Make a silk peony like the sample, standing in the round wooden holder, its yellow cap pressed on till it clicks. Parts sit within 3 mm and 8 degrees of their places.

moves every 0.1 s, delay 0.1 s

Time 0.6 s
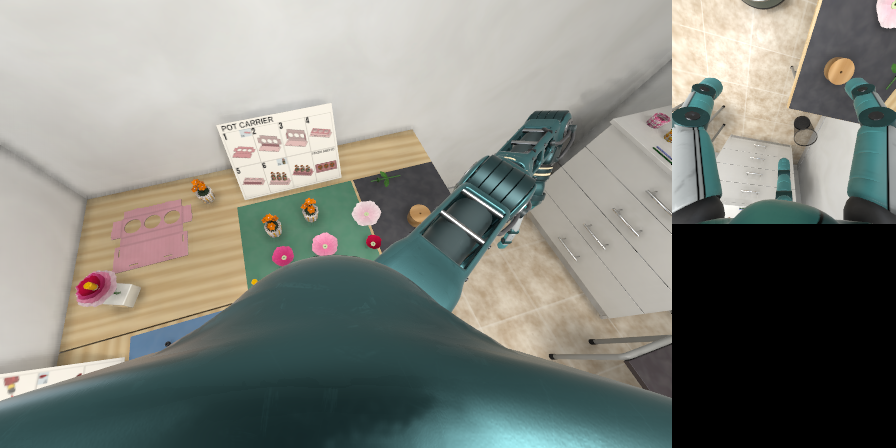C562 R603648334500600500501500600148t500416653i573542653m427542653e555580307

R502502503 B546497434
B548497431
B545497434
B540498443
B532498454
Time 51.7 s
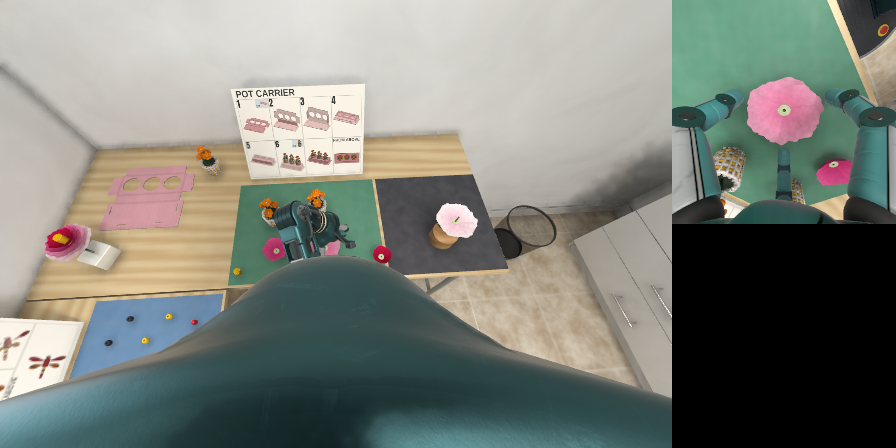C562 R488685329500600500409500458104t500440653i552530653m448530653e492643261

R500503500t500503500i497498500m503498500
Rt500499500i501500500m499501500
hold
Rt500501500i500500499m499500500
Rt500501500i499500500
Rt500502500i498499500m502499500
Rt500503500i496498500m504498500
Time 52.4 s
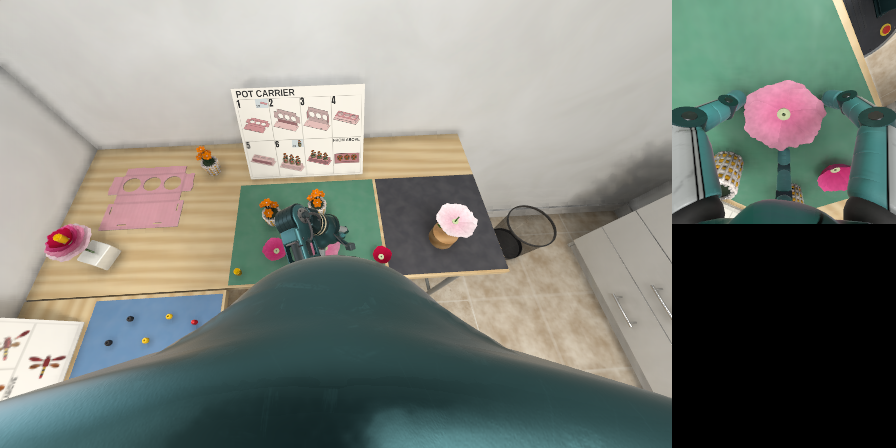C562 R488686329500600500409500458098t500443653i549529652m450529653e492643260

Rt500501500i499499500m501499500
Rt500502500i496498500m503498500
Ri499500500m501499500
Rt500502500i496497500m504498500
Ri499500500m501499500
Rt500502500i496498500m503498500
Rt500503500m503498500
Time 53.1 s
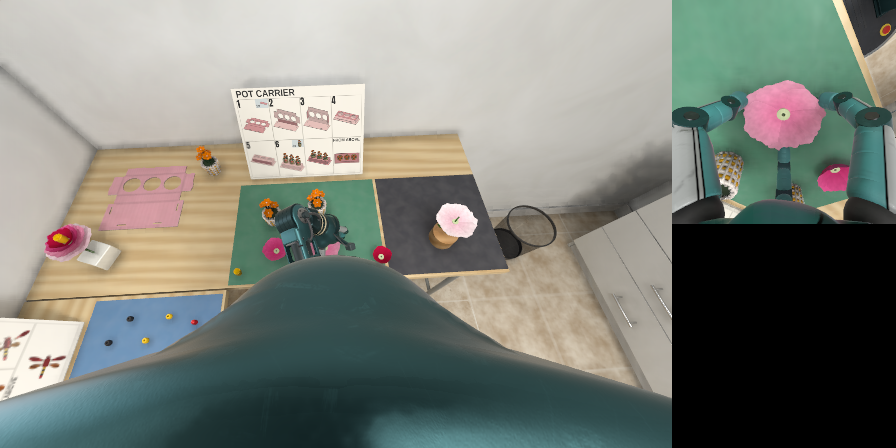C562 R488686329500600500409500458090t500446653i545526652m454527653e492643260

Ri496498500m504498500
Rt500503500
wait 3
R500494500
R502488499
R511482495500499500500
R522478489
R533475484499498500500
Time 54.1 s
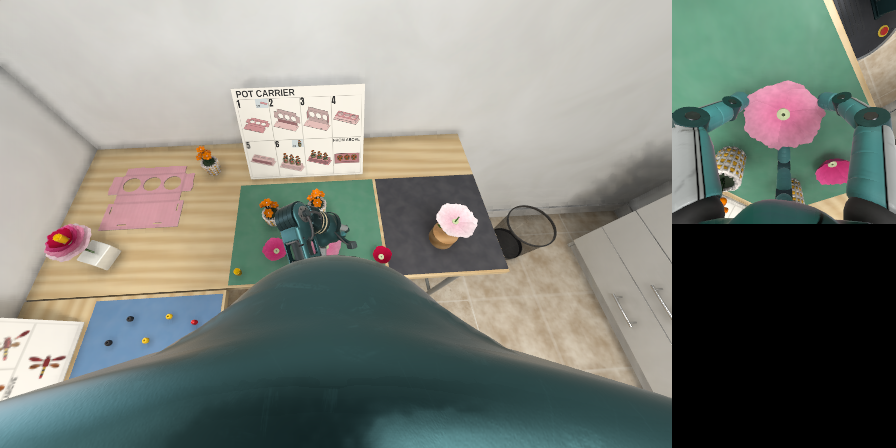C562 R493679327500600500410500457089t500446653i545526652m454527653e494643259

R540475484
R545474488500499500500
R546473493500499499500
R546474500500499499500
R547474506500499499500
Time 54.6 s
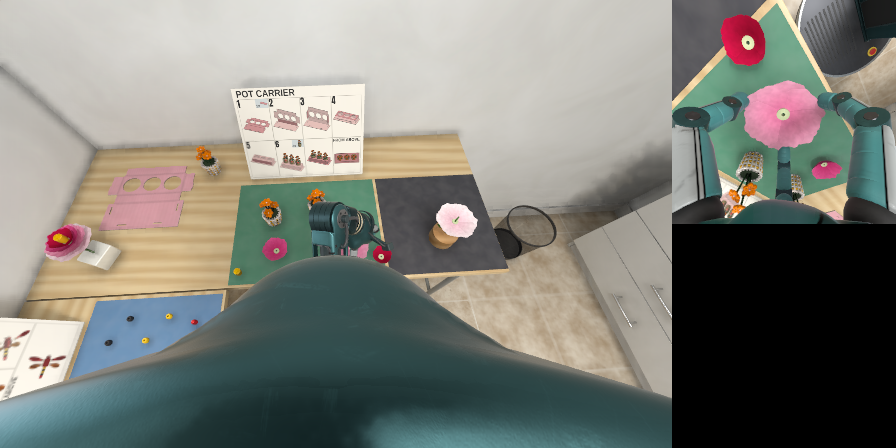C562 R516665322500600500411500455089t500446653i545526652m454526653e497643258

R548475510500499499500
R547477514
R547478517500499500500
R547479519
R546481520500499499500
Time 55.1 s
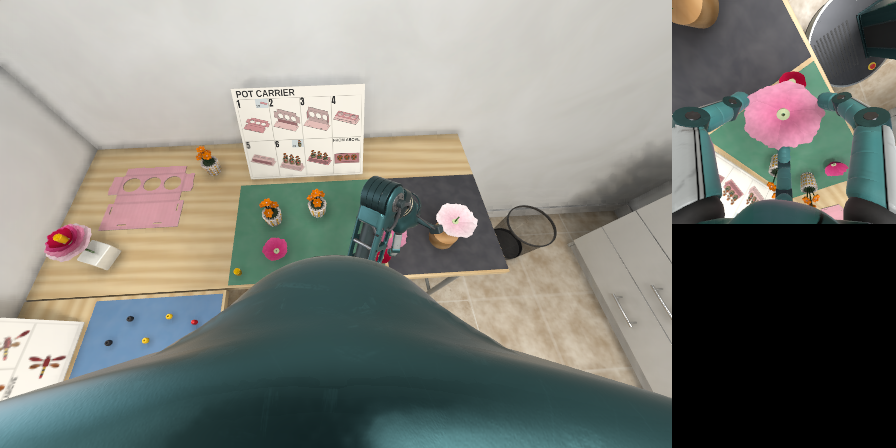C562 R539654328499600500412499453089t500447653i545526652m454526653e507639275

R546482521
R546483523500499499500
R545485523
R540488521501499499500
R534491518501499499500
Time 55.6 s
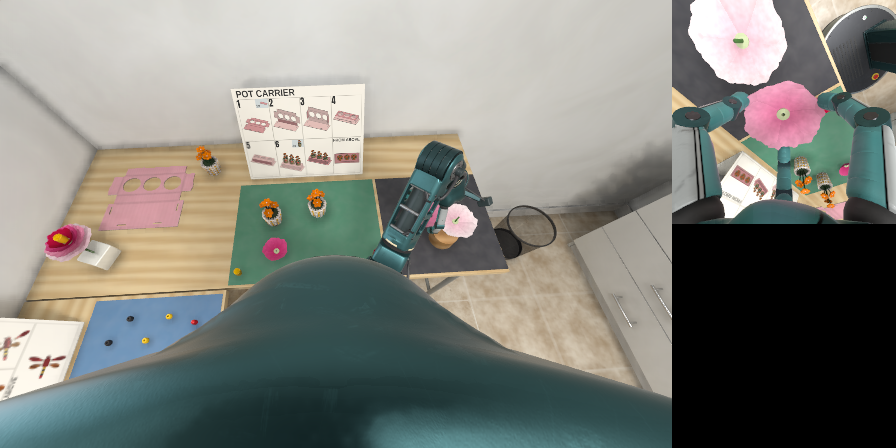C562 R564645339500600499412499452089t500447653i545526652m454526653e523629289

R524496514
R515499509501499500500
R506501504
hold
R499500500500500499500
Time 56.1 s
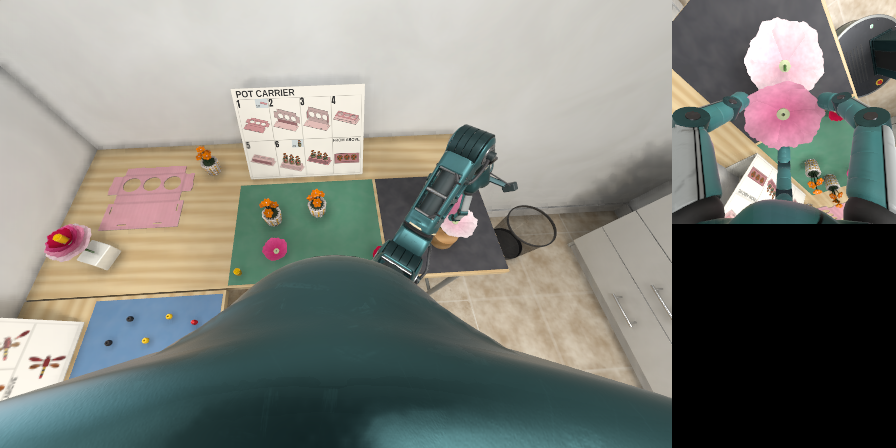C562 R574644344499600500413500450089t500447653i545526652m454526653e527625292

hold
hold
R505500496
R511501492
R519502488
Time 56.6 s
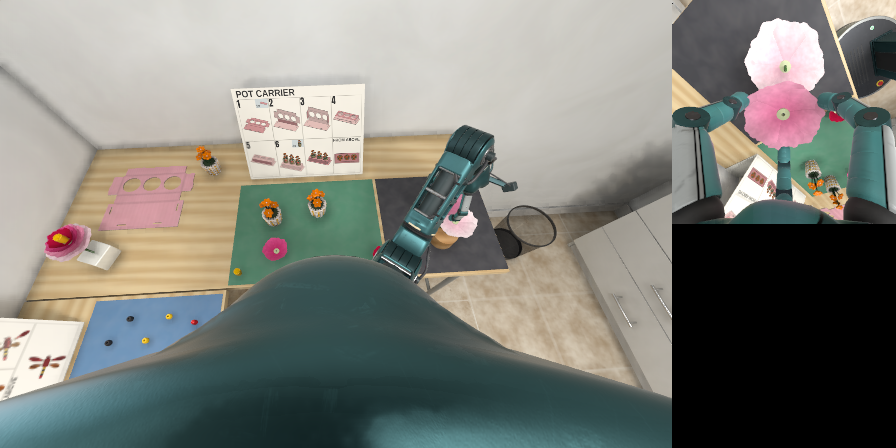C562 R575644343500600500413500450089t500447653i545526652m454526653e528625291

R523504486
R520508488
R514511491
R507511495
R502508498
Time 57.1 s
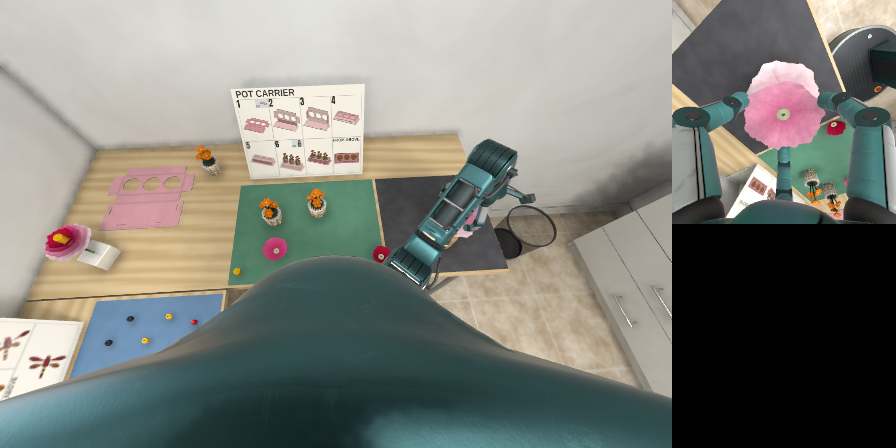C562 R584647338500600500413500450089t500447653i545526652m454526653e531626288

R500506500
R500506500
R500507500
R500508500
R499510500
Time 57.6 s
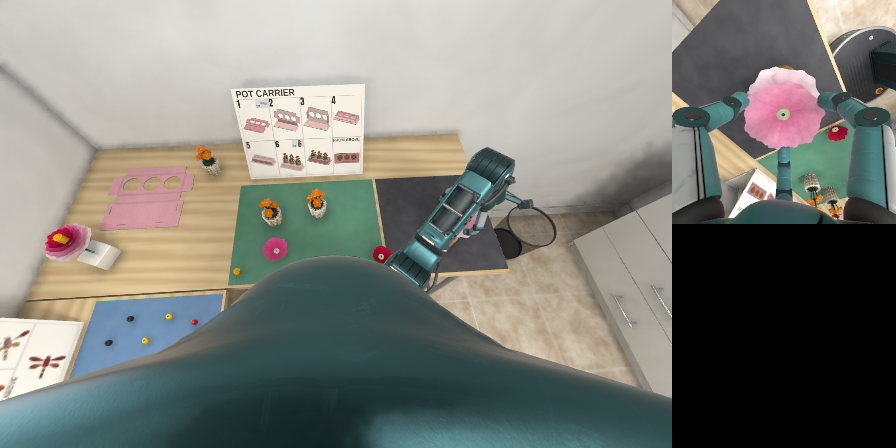C562 R584651337500600500413500450089t500447653i545526652m454526653e530627286

R499512500
R500510501
R500506500
R500503500
hold
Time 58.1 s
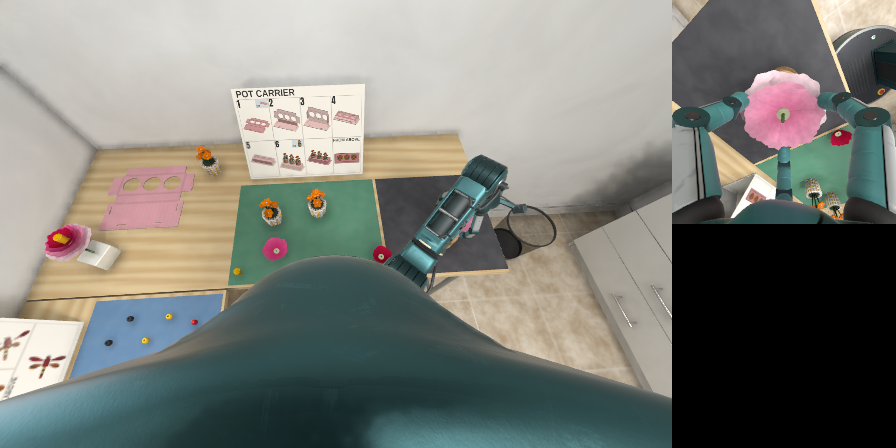C562 R584656337500600500413500450089t500447653i545526652m454526653e529628285

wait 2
Rt500501500i498499500m502499500
Rt500499500i500500501m500500501
Ri501501500m499501500
Rt500498500i502501500m498501500
Rt500498500
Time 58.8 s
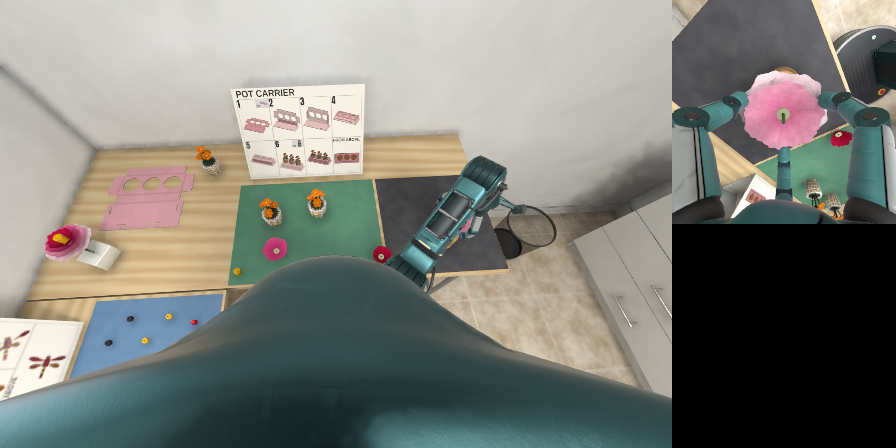C562 R584656337500600500413500450091t500445653i546527653m453527653e529628285

Rt500497500i503501500m497501500
Rt500496500i505503500m496502500
hold
hold
hold
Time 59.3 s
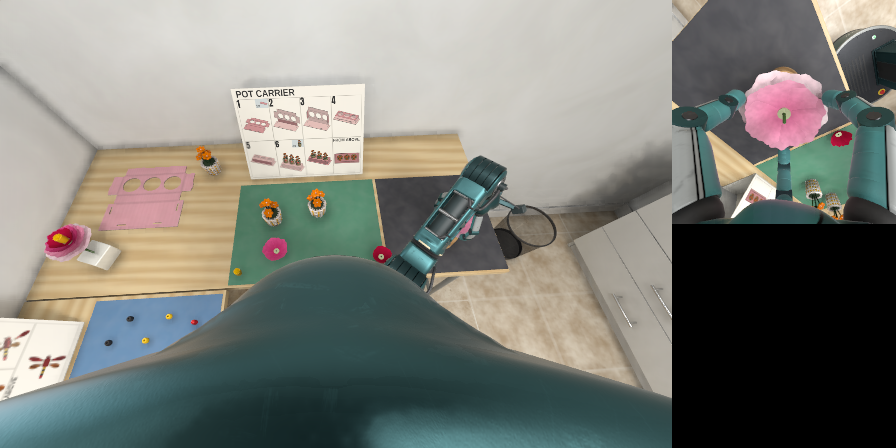C562 R584656337500600500413500450101t500441653i551530653m449529653e529628285

R500499500
R500498500
hold
hold
hold
R500494500t500506500i496498500m503498500
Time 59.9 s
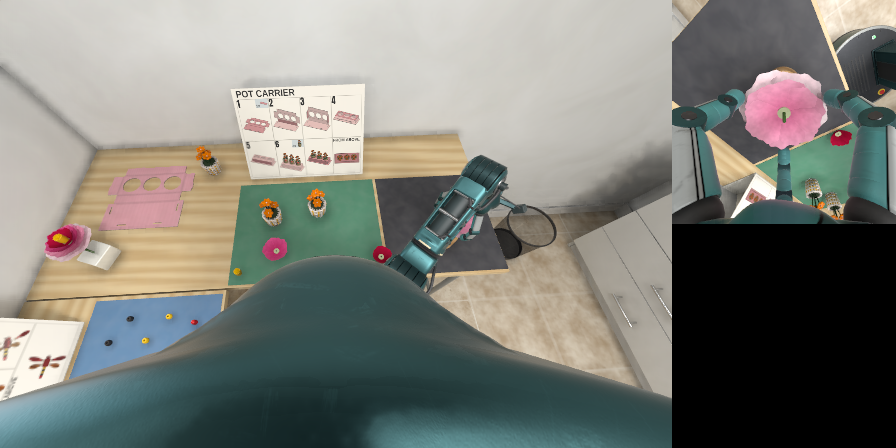C562 R584656337500600500413500450102t500441653i551530653m449529653e529628285

R498488500
R491484499504497498500i496498500
R481484497507495496500t500503500i496498500m503498500
R465489494507495496500i496498500m503498500
R452494493505496498500t500499500i499500500m500500499
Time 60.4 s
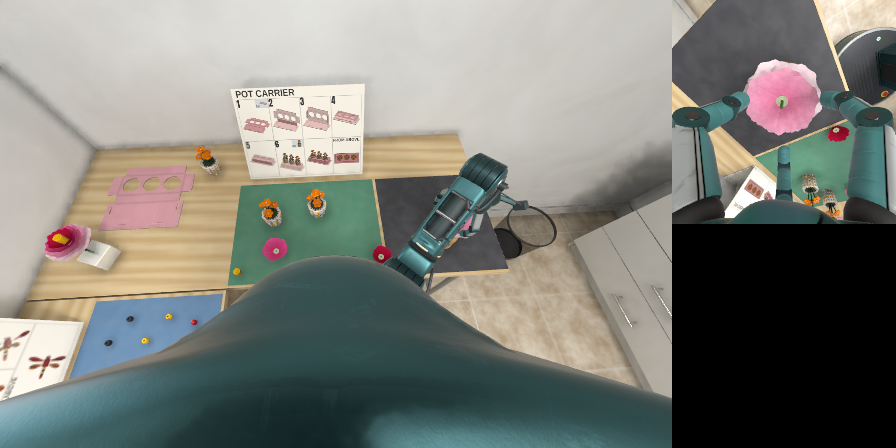C562 R579649337504600507416507447091t500447653i547527653m453527653e524632282

R446498493503496499500t500506499i492496499m507496499
R446500493502497500500t500501500i499499500m502499500
R447502493502497501500t500505500i493496500m507496500
R446503493502497502500t500498500i502501500m499501500
R446504493501498503500
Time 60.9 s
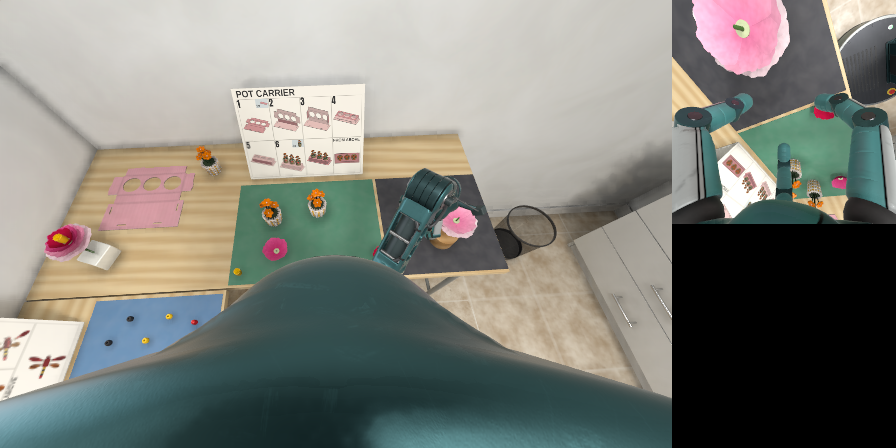C562 R547648333505599514420512441079t500451652i541524653m459524652e509639273

R446505493501498503500i504502500
R446506493501498503500
R447506493501498504500
R447507493500498504500
R447508493500498504500
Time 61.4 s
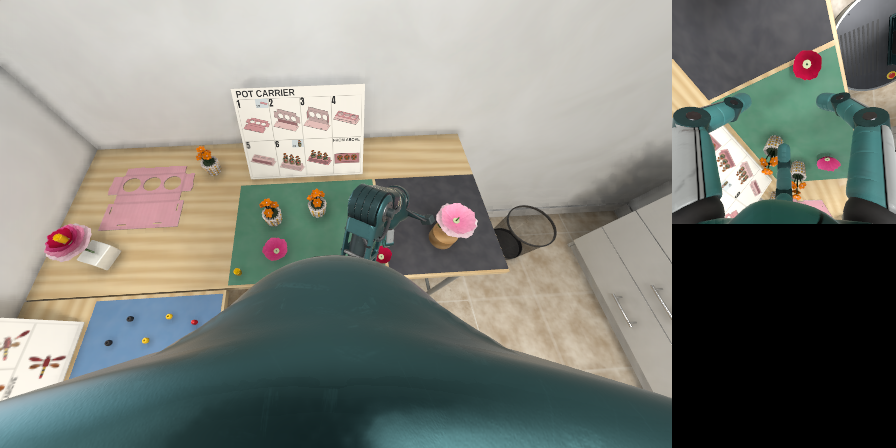C562 R519651330500599516421510439086t500449652i544526653m456525652e498643263

R448508494500498504500
R448509494500498504500
R448511494499498504500
R448512494498497505500
R448513494498497504500
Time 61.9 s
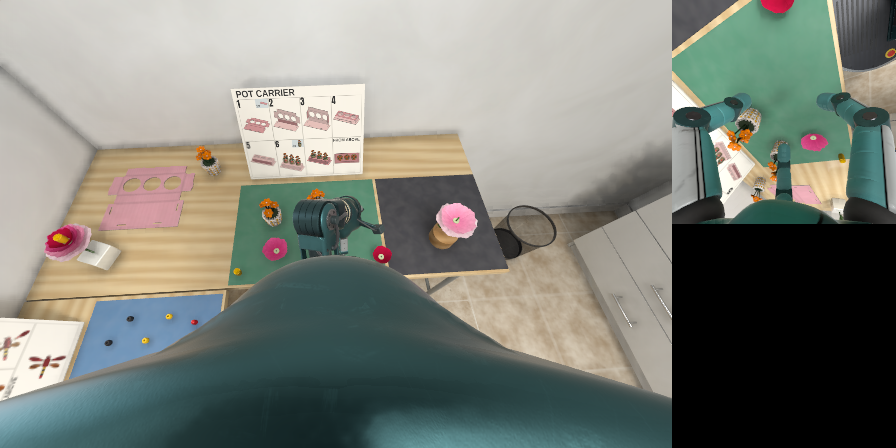C562 R490657327493599515423504436086t500449652i544526653m456525652e494643258

R449514493498498503500
R449515494497498503500
R449517495496498502500
R450520495496498500500
R453522495496497498500
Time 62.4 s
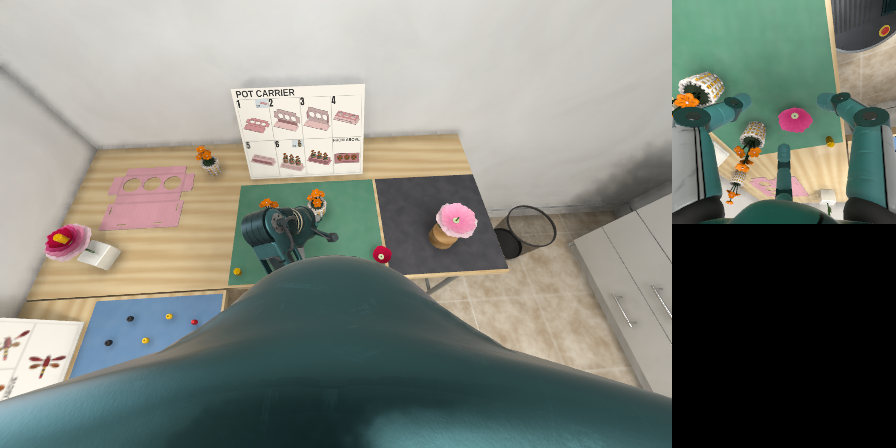C562 R465664324490599510425500433086t500449652i544526653m456525652e488643260

R459521495495497496500
R467520496494497495500
R480515498495497495500
R491509500496498496500
R497503500498499497500
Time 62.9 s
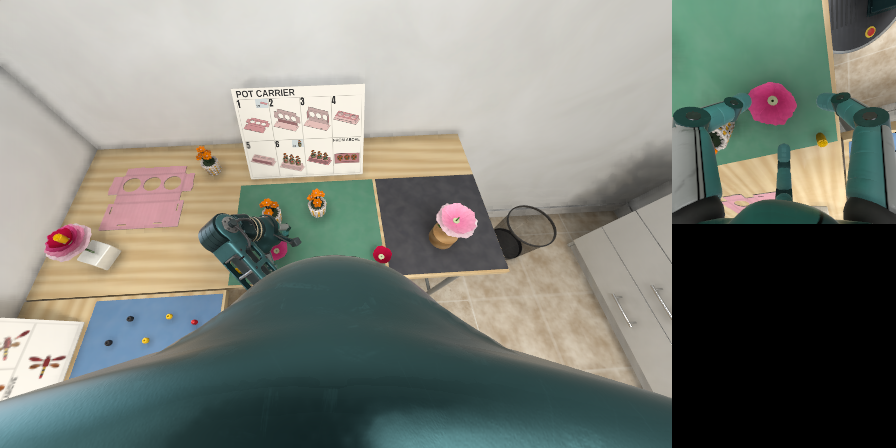C562 R448675321499600501429500430086t500449652i544526653m456525652e480641265

hold
hold
hold
R501502505
R502505510
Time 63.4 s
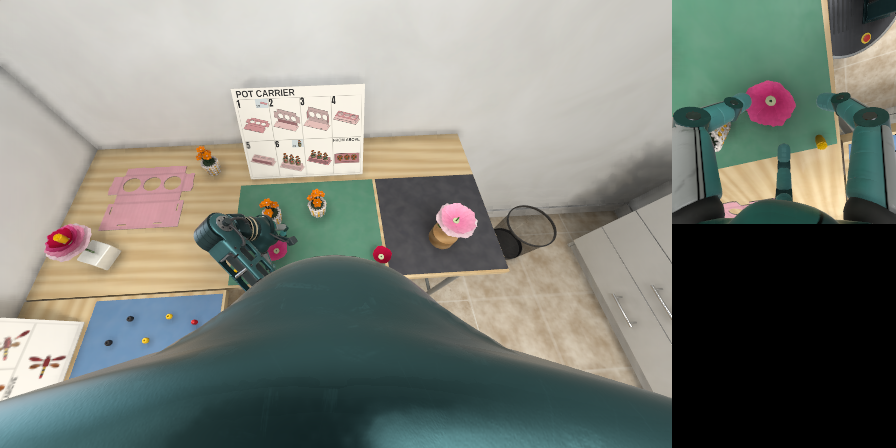C562 R448675322501600500429501429086t500449652i544526653m456525652e479640266

R503511513
R503517512501500501500
R502519508
R501516503i499500500m501500500
R500511500t500503500i496498500m504498500
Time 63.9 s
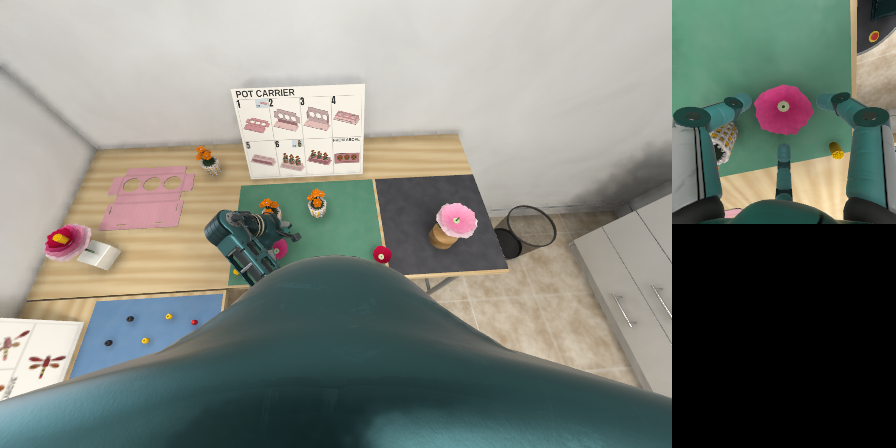C562 R449682327500600501429500429086t500449652i544526653m456525652e480640267

R500507499t500502500i499499500m501499500
Rt500504500i496498500m504498500
R499501500t500500501i501500500m499501500
Rt500501500i499499500m501499500
Ri501500500m499500500
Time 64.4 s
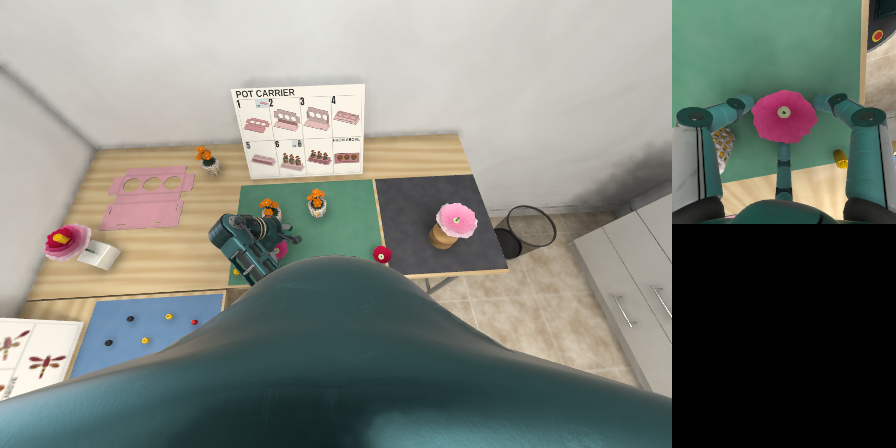C562 R449685327500600501429501429080t500451653i542524653m458524652e480641266

Rt500502500i499499500m501499500
Rt500503500i496497500m504498500
Rt500502500i498499500m502499500
Rt500503500i496498500m504498500
Rt500504499i496498499m504498499
Rt500502500i498499500m502499500
Rt500503500i496498500m503498500
hold
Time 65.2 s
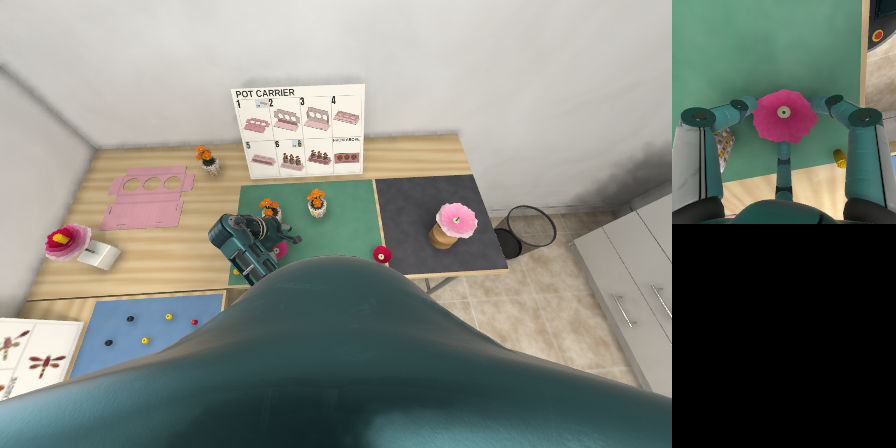C562 R449685327500600501429501429071t500456653i538522653m462522652e480640266

Ri496498499
Rm504498499
hold
hold
R501494500
R503488499
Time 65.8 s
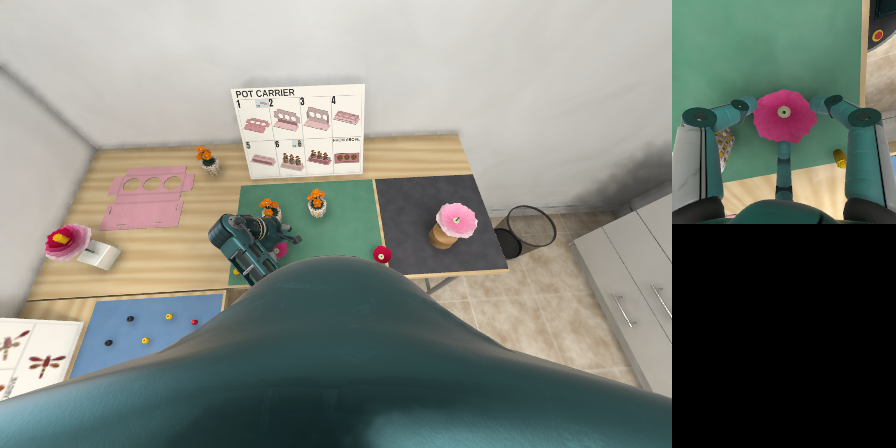C562 R449685327500600501429501429070t500456653i537521652m463521652e480640266

R514483497500502500500
R528482493500504500500
R540482490500505500500
R548483488500504499500
R552483488500503499500
